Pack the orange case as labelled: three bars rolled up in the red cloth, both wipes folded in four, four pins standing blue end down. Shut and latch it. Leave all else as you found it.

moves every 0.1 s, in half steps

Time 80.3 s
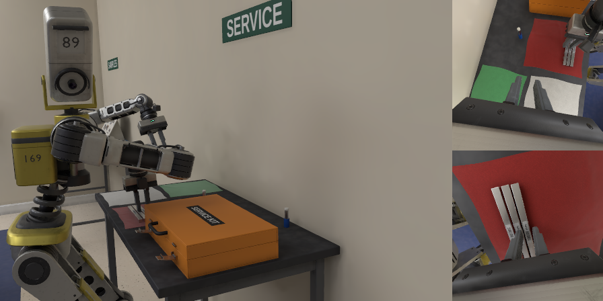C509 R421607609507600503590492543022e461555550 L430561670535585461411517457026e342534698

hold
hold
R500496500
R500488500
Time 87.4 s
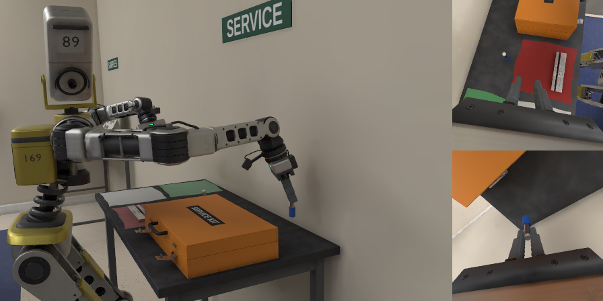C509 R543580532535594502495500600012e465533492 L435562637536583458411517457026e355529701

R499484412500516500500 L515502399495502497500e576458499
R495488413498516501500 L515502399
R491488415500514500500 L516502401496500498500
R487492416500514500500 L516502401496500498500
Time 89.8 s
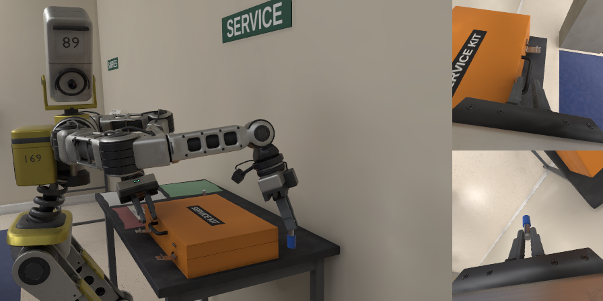C509 R532577470533594491528500596012e444532463 L443590527540569440411514457020e439531627

L507512492
hold
hold
hold
L502502499
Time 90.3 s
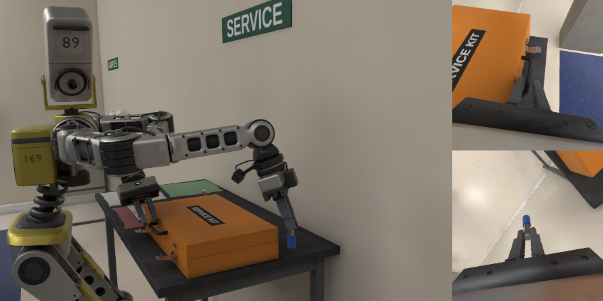C509 R532577470533594491528500596012e444532463 L444591526540569440411514457020e439532626

L503506495
L505510491
L507514487
L510516484
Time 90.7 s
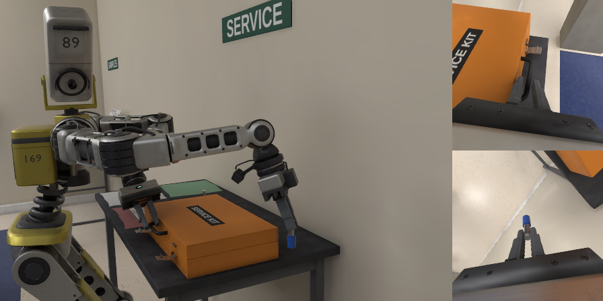C509 R532577470533594491528500596012e444533463 L445593524540569440411514457020e439534624

L510516487e499508486
L507512489e500502490
L503508495
L503504498
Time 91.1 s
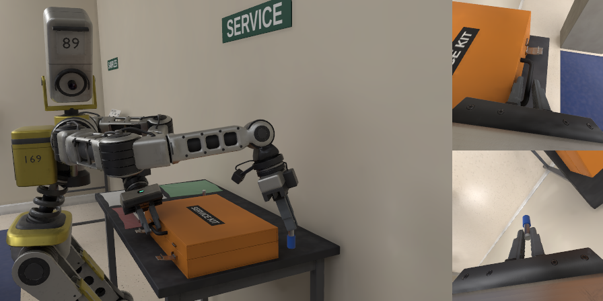C509 R533577470533594491528500596012e444533463 L447596522540569440411514457020e439535622

hold
hold
L500500500500500500497
hold
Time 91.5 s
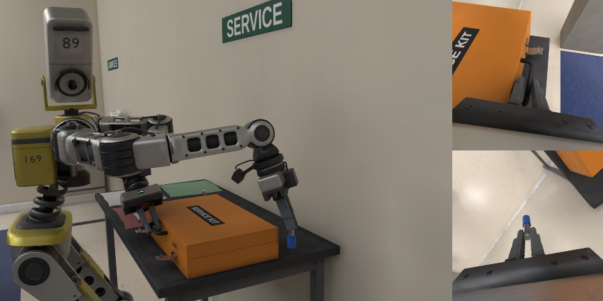C509 R533577470533594491528500596012e444533463 L447596522540569440411514457017e439535622

L498500501500500500497
hold
L500500500500500500497
hold
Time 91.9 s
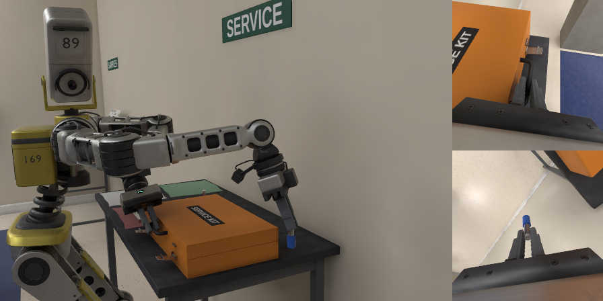C509 R532577470533594491528500596012e444533463 L446596522540569440411514457011e439535622

L503500500500500500497
hold
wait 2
L501492502
L502486503
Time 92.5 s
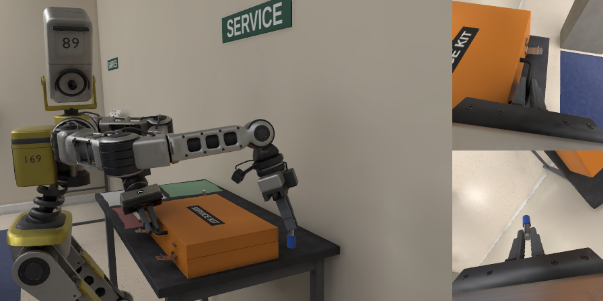C509 R532577470533594491528500596012e444533463 L446595522540569440411514457010e439535622

L502476503500502497500
R500498500 L504470505502502496500
L507462505502500493500
L508456507502500493500e498462504
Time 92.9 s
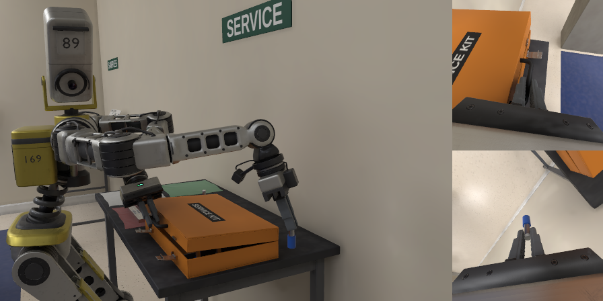C509 R533577470533594491528500596012e444533463 L447590522542569441411516457010e439531622

L511450507502502493500
L512450508504502492500
L515448509504502492500
L517448509502500493500
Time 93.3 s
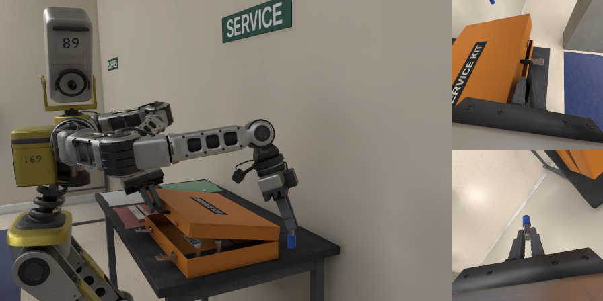C509 R533577470533594491528500596012e444533463 L449580523544569442412521457010e438523623

L519448511502500493500
L521450511504500492500e493460511
L523452513504502492500e492460512
L526452513504500492500e491464515
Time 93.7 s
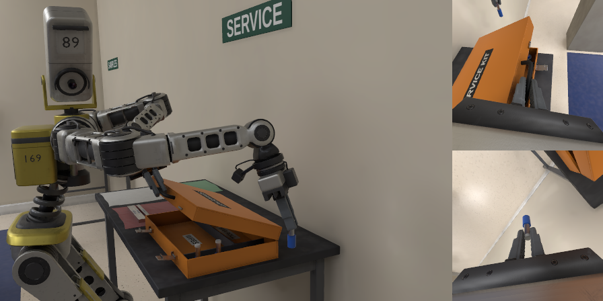C509 R533577470533594491528500596012e444532463 L453569525547569444413525458010e436515625

L527454515504500492500e492472516
L530454515502500493500e492472519
L531456516502500493500
L535458518504500492500
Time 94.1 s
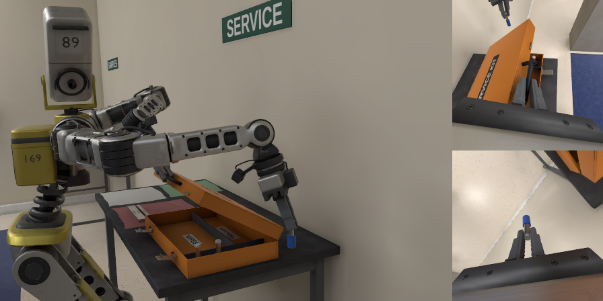C509 R532577470533594491528500596012e444532463 L458559527549568445414529458010e435509628

L535460518504500492500
L536462520504500492500
L539462520504500492500
L540466522504500492500
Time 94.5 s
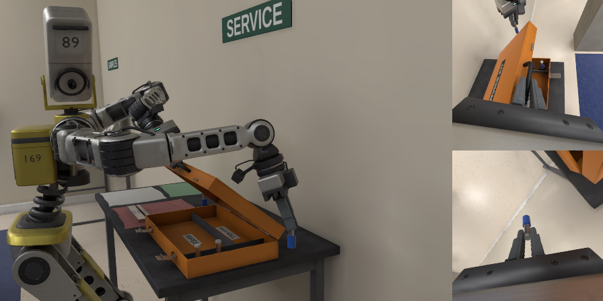C509 R532577470533594491528500596012e444532463 L465551531552567447415534460010e433505631

L541466523504498492500
L543468522505498493500
L544470524505498493500
L544472524505498493500
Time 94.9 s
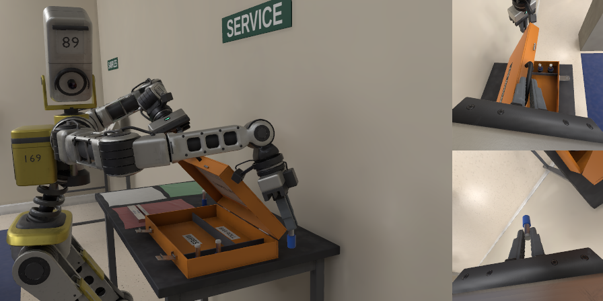C509 R532577470533594491528500596012e444532463 L473544534555565448417539460010e432503634

L544474524505498493500
L545476525504498492500
L545478525504498492500
L545480525505498493500e495492507
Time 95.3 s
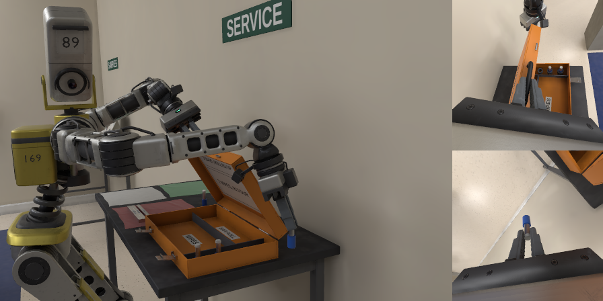C509 R532577470533594491528500596012e444532463 L481538538558564450419544461010e432503636

L547480527505498493500
L548482526505498493500
L550484527505496493500
L547486527505496493500
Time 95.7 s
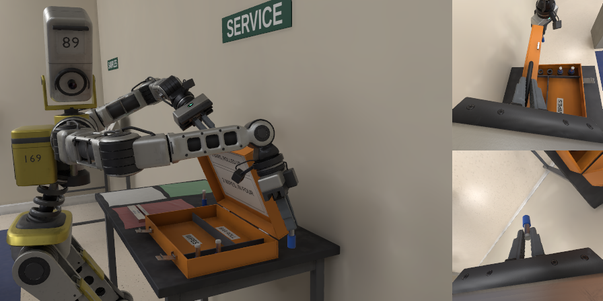C509 R533577470533594491528500596012e444532463 L491534543561563451421548463010e431503637

L547488527505496493500
L550490527505496493500
L550492527505496493500
L550494527503496495500
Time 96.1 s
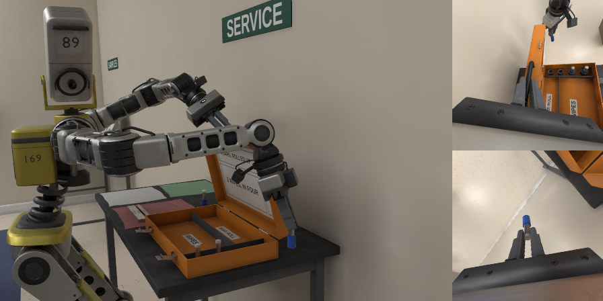C509 R533577470533594491528500596012e444532463 L501532548563562453423552464010e432504637

L548496528502496493500
L548498528504496492500
L551500529505496493500
L551502529505496493500
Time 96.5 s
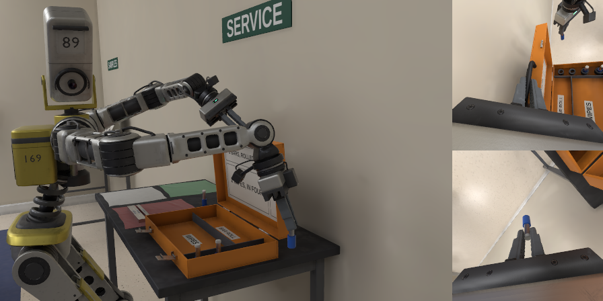C509 R533577470533594491528500596012e444532463 L511531553566560454425556465010e434507636

L548504528505496493500
L547506527505496493500
L545508528503496495500
L543508525502496493500
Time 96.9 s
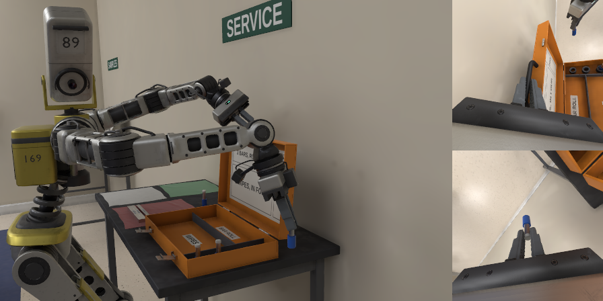C509 R533577470533594491528500596012e444532463 L521532557568558456427560467010e435511634

L536508523503496495500
L528508519503496495500
L522506515
L517504515
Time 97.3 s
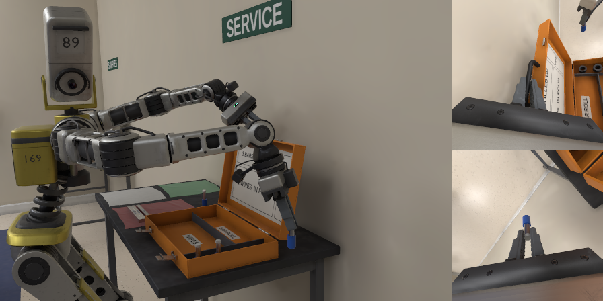C509 R533577470533594491528500596012e444532463 L527534560570557457429563468010e436514633

L510502510502494499500
hold
hold
L506500508502496499495
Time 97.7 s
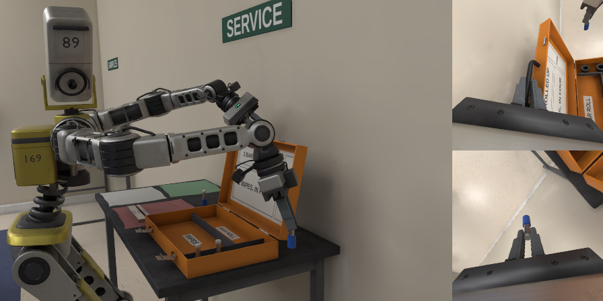C509 R533577470533594491528500596012e444532463 L528534561571557458430563467010e436514632

L510502510
L510502510500496497500
L510502510500496497510
L507502509500496497504
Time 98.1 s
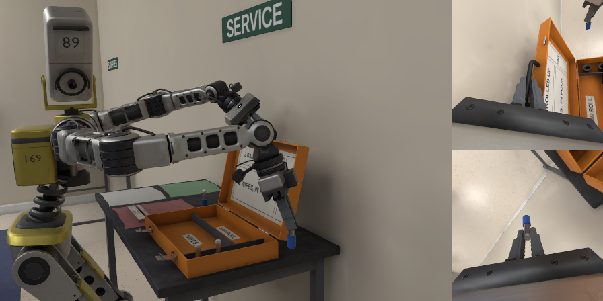C509 R533577470533594491528500596012e444532463 L530535562571557458430563468015e436515631

hold
hold
L500500497502500499506
L502500499
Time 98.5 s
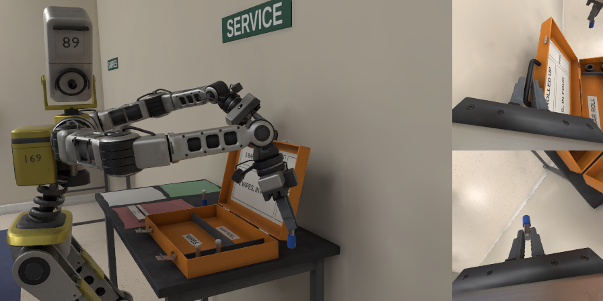C509 R533577470533594491528500596012e444532463 L530535562572556459431564467020e436515632

L503498500
hold
hold
hold
L495496504
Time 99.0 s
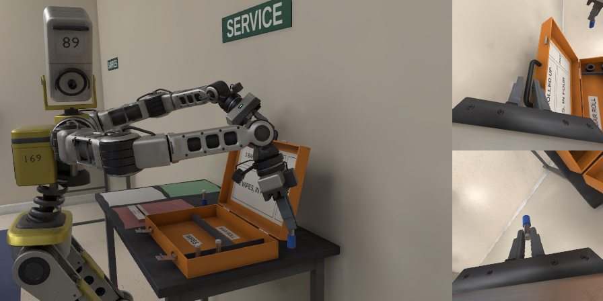C509 R533577470533594491528500596012e444532463 L530535562572556459431564467020e436515631

L489492506
L482484512
L471480518
L459478525501498504500
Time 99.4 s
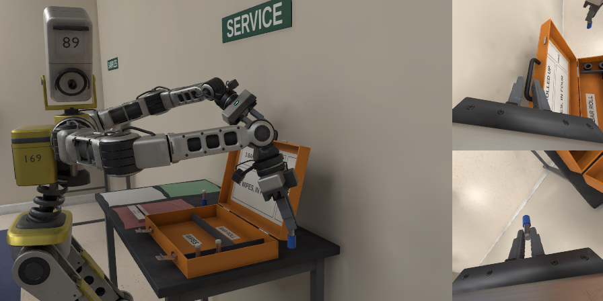C509 R533577470533594491528500596012e444532463 L526531565572556459431565467020e435512637

L448482531502496509503
L436488538504494512500
L428500544506492518500
L420508548507490522500e468466550
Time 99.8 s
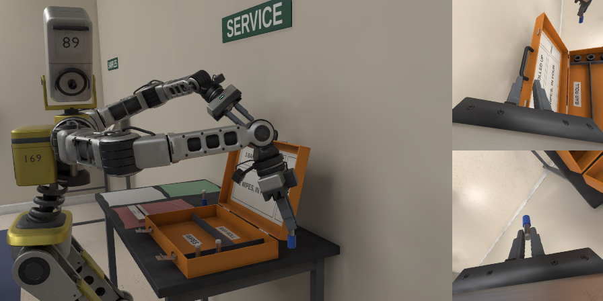C509 R533577470533594491528500596012e444532463 L513529573569563464427560466023e430505648

R498500501 L416512549509490524504
R495500507 L414514553510490525500
R493500513 L416516551510490525500
R484500528500496500500 L422520546511494524500
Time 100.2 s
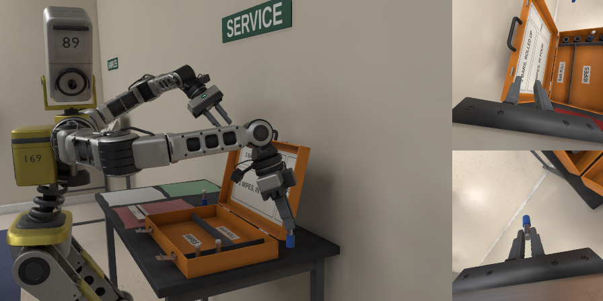C509 R532577471533594491528500596012e443533463 L495532584559576473421549463027e423500658

R475500540500494500500 L429524543515502522500
R468502553500492500500 L441528539515512519500
R463502563500492500500 L450532534517522515500
R461502567500492500500 L457536529517528512500
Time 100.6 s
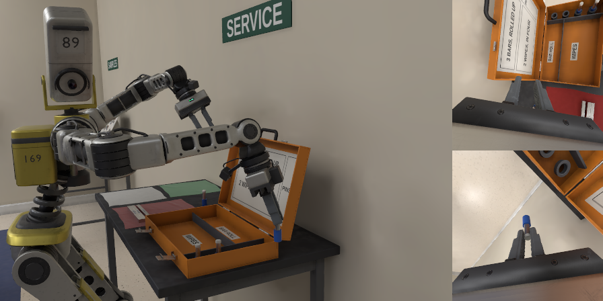C509 R525577482534594492522500597012e440533460 L482538592547585478413542475027e419500665

R463502563500492500500 L461538528517528512500
R468506563501492502500 L461538528517530512500
R472508565501494502500 L463538527516530510500
R481514566 L463536527517530509500
